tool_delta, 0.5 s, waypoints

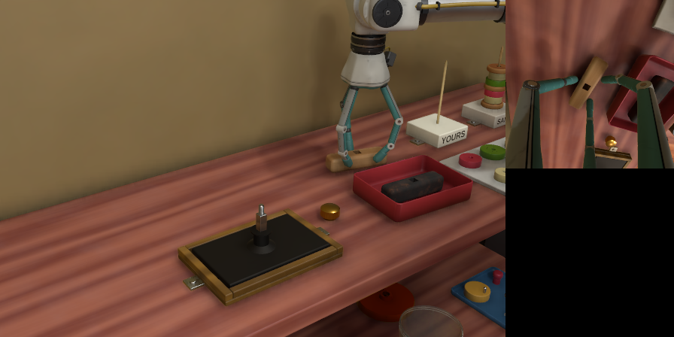R 199 500 1045, 0 100 0, 32 0 -95, 54, tips 0 -34 199, 29 17 198, -28 17 199. Camera 526, 0 45 89, 100 0 0

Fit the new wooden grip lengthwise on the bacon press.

R500500507500500500488t500508500i493496501m507495501
